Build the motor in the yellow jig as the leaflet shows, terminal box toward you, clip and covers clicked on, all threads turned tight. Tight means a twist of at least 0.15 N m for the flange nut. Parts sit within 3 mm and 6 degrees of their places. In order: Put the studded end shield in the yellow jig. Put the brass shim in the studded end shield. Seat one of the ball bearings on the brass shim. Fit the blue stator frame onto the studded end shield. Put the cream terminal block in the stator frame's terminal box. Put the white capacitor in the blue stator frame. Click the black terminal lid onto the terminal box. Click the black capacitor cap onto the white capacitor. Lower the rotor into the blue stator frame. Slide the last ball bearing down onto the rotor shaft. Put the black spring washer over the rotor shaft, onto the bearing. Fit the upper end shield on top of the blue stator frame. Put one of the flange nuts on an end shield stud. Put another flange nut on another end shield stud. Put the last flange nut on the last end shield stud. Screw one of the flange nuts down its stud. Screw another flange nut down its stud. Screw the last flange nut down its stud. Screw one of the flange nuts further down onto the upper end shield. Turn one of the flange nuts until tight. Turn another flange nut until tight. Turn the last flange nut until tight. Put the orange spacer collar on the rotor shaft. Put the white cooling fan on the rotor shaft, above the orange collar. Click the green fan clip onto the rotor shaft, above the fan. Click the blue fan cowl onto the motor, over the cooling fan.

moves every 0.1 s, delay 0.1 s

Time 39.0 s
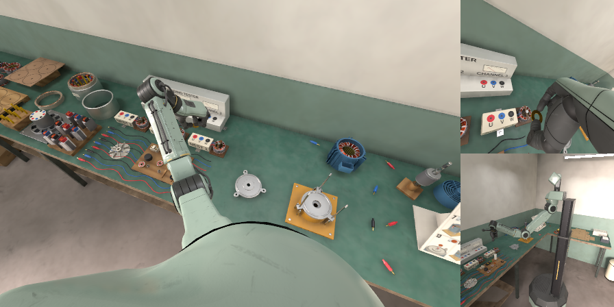C554 R467659400499600501591501542011t522534629i523576631m508554578r487551569e474635310 E519554

R562496502500497500500
R562500500500497500500
R562501500501496499500
R561500497501496499500
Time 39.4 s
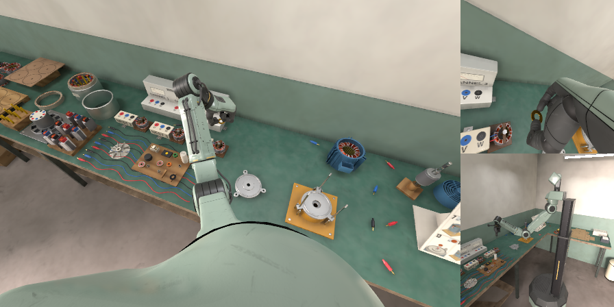C554 R494656402499600501588501548011t522534629i523576631m508554578r487551569e488640309 E519554

R562500492500497500500
R560500485500497500500
R557500477500497499500
R552500468500497499500
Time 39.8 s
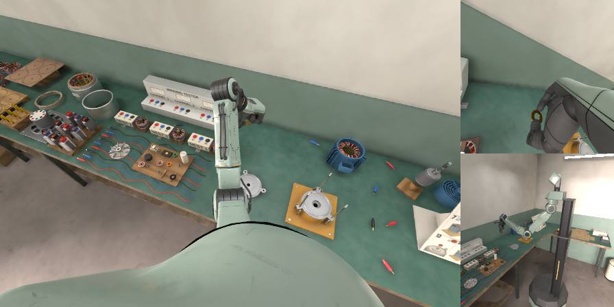C554 R522656398498600501585501553011t522534629i523576631m508554578r487551569e501645305 E519554

R547499460500497500500
R543500455500498500500
R541500453500498499500
R540500452499497499500
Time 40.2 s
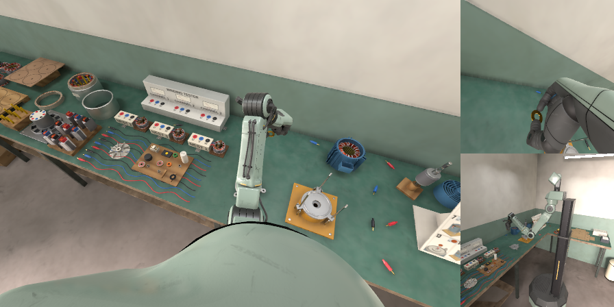C554 R543656381498600502583500556011t522534629i523576631m508554578r487551569e511652293 E519554

R539500452499497500500
R539500452500498500500
R539500452499498500500
R539500452499498500500
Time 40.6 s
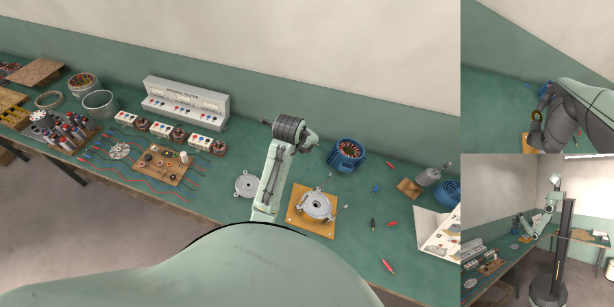C554 R561656360499600502580500560011t522534629i523576631m508554578r487551569e517658279 E519554

R539501452499498500500
R538507453499498499500
R536516456500498499500
R529531464500498500500
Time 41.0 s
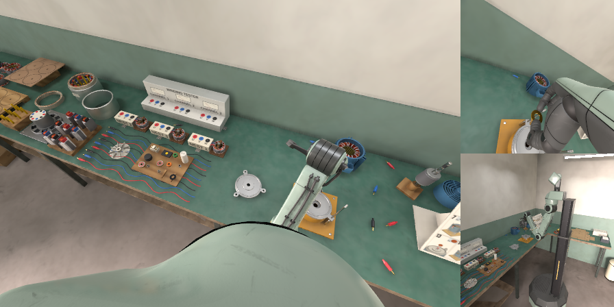C554 R578657339499600502578500563011t522534629i523576631m508554578r487551569e522661267 E519554

R518547477
R509558489
R502561497
R499553500
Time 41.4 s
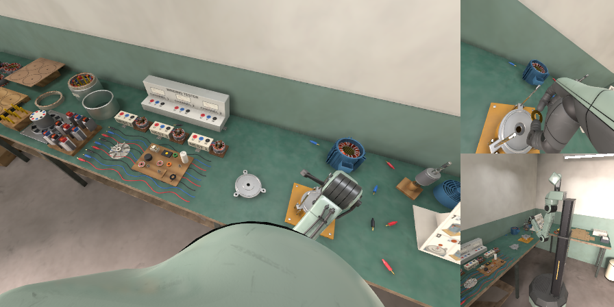C554 R587676327498600502576501565011t522534629i523576631m508554578r487551569e515665254 E519554

R499540501500500499500
R499524501
R499510501
hold
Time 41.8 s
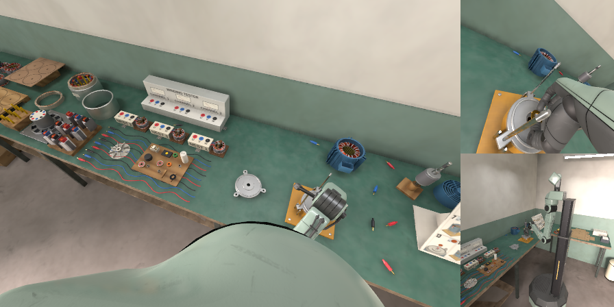C554 R587694327498600501576501565011t522534629i523576631m508554578r487551569e509665248 E519554

hold
hold
hold
R501504501499500500500
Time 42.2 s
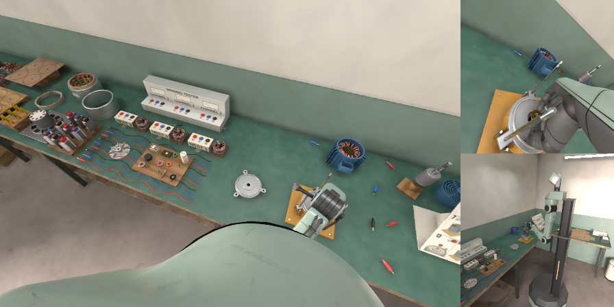C554 R587694327499600501576500564011t522534629i523576631m508554578r487551569e509665248 E519554

R501508501497500500500
R501508501
R500506500
R500503499
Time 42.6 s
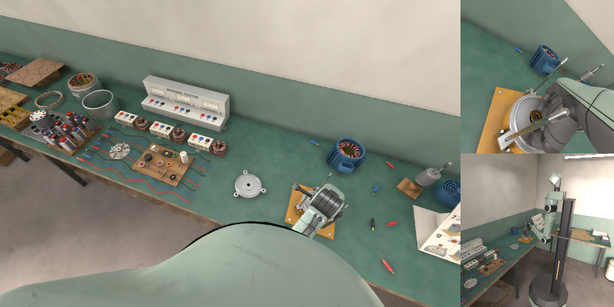C554 R587697327499600499576502565011t522534629i523576631m508554578r487551569e509665248 E519554

hold
hold
hold
Ri500498499
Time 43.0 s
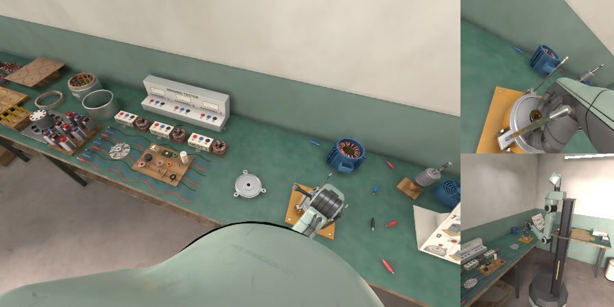C554 R587697327499600499576502564011t522534629i523576630m508554578r487551569e509665248 E519554

R500501500t500500499i500500501
Rt500499500i500501500
hold
Rt500498500i500502500
Rt500498500i500503500
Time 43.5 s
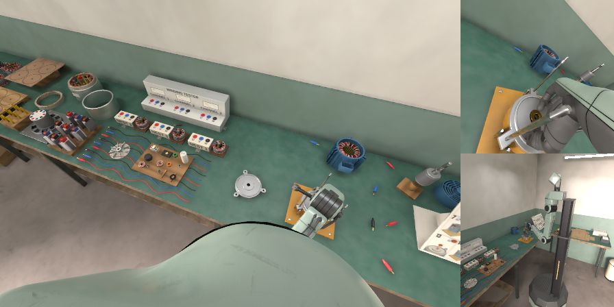C554 R587698327499600499576502564012t522534629i524576630m508554578r487551569e509665248 E519554

Rt500496500i499506501
Ri499507501
hold
Ri499505501
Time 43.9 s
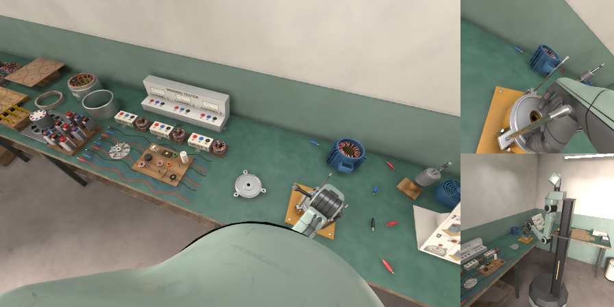C554 R587698327499600499576502564018t522530629i523580630m508554578r487551569e509665248 E519554

hold
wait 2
Ri499501501
R500496500
R501488500i499500501
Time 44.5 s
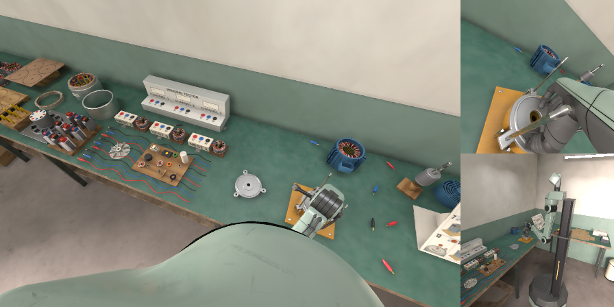C554 R587697327499600499576502565020t522529629i523584630m508554578r487551569e509665248 E519554

R501482499i500499500m500499503r500499502
R502480498m500499506r500498506
R502485498m500499508r500498508
R501493499t500501500m500500507
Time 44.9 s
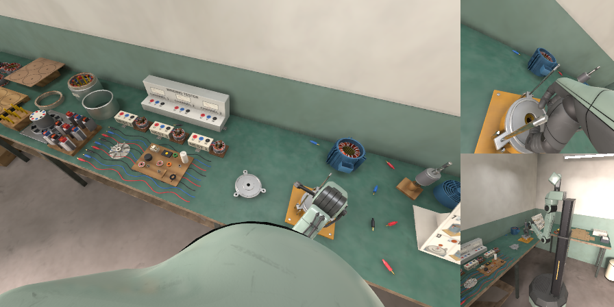C554 R588691327499600499576502564020t522529629i523583631m508553581r487550572e511665249 E519554

R500499500m500500505r500499504
Rm500500503
Rm500500502r500500502
Rr500500501
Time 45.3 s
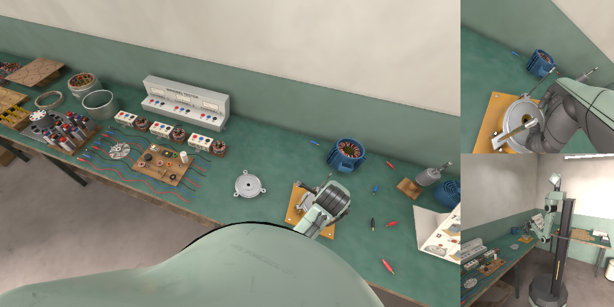C554 R588689327499600499576502564019t522530629i523583631m508552588r487548579e511665250 E519554

R500498500t500498500i500502500
R500486500t500496500i500504500
R500472500t500496500
R499456501
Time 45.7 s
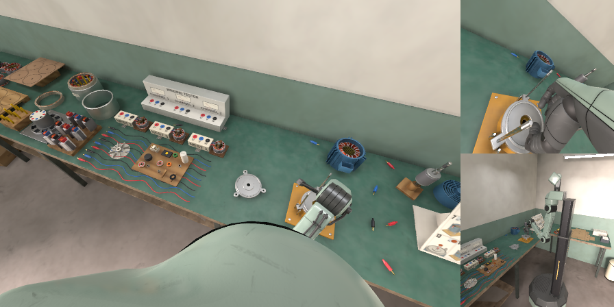C554 R588685327499600499576502564022t522527629i523586631m508552589r487548580e512665251 E519554

R495446502500499500500
R480449506500496500500
R463461511500492500500
R450478515500489500500
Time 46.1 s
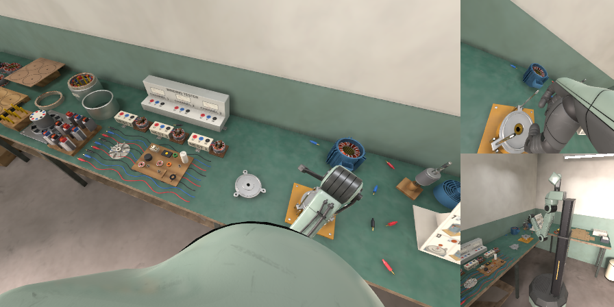C554 R581664328500600500574501568024t522526629i523587631m508552589r487548580e518664258 E519554

R442493517499487501500
R439500518499487501500
R439501519500487501500
R439501518501487501500
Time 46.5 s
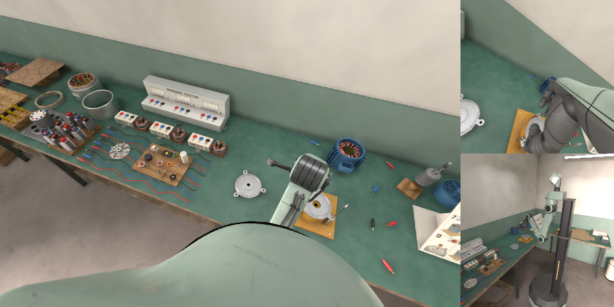C554 R557660336500600499560501580025t522526629i523587631m508552589r487548580e513664258 E519554

R438500518501486501500
R438501518501486502500
R439501519500487502500
R439501519500487501500
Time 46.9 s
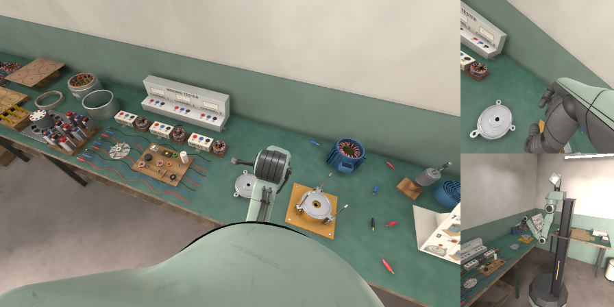C554 R530660344500600500543500590025t522526629i523587631m508552589r487548580e508665257 E519554

R439501519501486501500
R439501518501486502500
R439500518501487502500
R438501518500487501500
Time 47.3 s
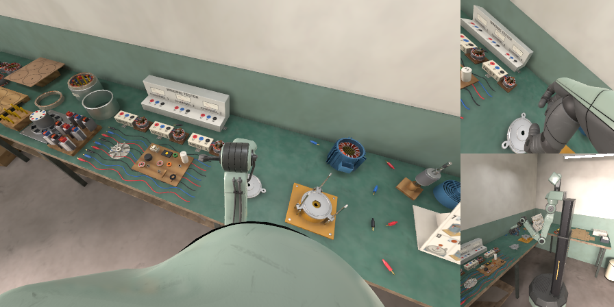C554 R504660352500600500524500597025t522526629i523587631m508552589r487548580e504664261 E519554

R438503518500486501500
R439507519501486501500
R440511518501487501500
R441515517501487502500
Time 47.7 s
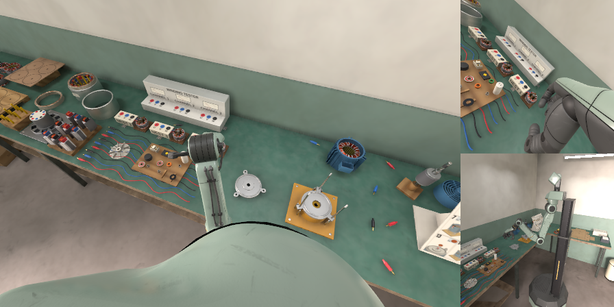C554 R477662360500600500505500600025t522526629i523587631m508552589r487548580e498663267 E519554

R441519517501487502500
R443524517501488501500
R444527517501488501500
R444528517501488501500
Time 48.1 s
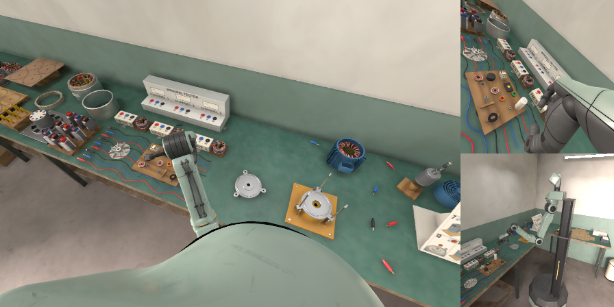C554 R452671368500600500486500599025t522526629i523587631m508552589r487548580e491661272 E519554

R445528516501488502500
R445529516501488502500
R445529516501488501500
R445528516501488501500
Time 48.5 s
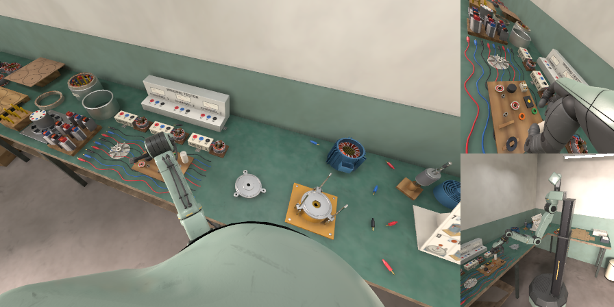C554 R428683375499600500468500595025t522526629i523587631m508552589r487548580e484658277 E519554

R445528516501488501500
R449527515501489502500
R453525513501490502500
R464523510501492501500
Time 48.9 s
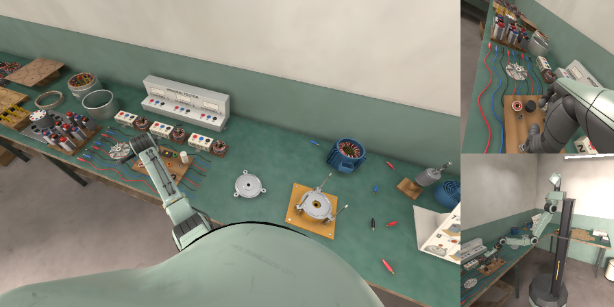C554 R405695382499600500453500588025t522526629i523587631m508552589r487548580e474651286 E519554

R477521506501495501500
R490515503
R497506501
hold
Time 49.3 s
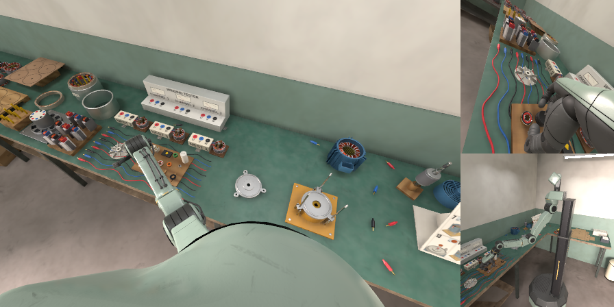C554 R397702384499600500447499585025t522526629i523587631m508552589r487548580e468646292 E519554

hold
hold
hold
R496511497501499501500
R492520494
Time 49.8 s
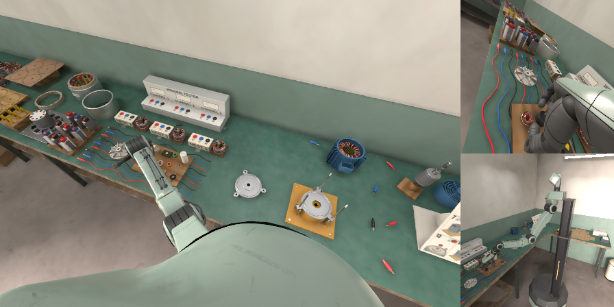C554 R396702384498600500447499585025t522526629i523587631m508552589r487548580e468646291 E519554

R494521494
R497516498
R500509500
R501503500
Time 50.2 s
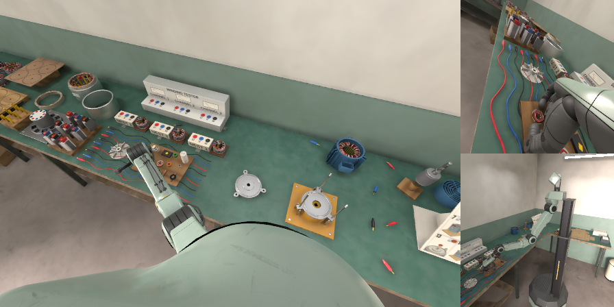C554 R394711383497600501447498584024t522526629i523587630m508552589r487548580e468646291 E519554

hold
Ri499500500
Rt500501500i500498500
Rt500505500i500495500
hold
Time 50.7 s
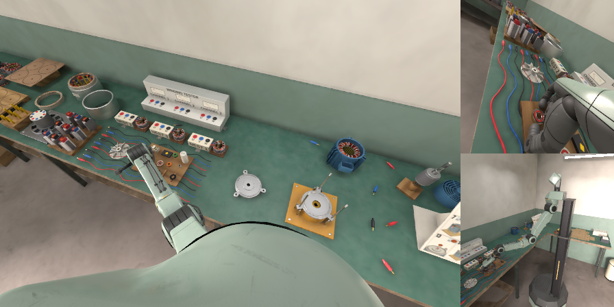C554 R394711383497600501447497584024t522526628i522587630m508552589r487548580e467646291 E519554

Ri500496501
Ri500496501
Rt500502501i500496501
Rt500502500i501495500
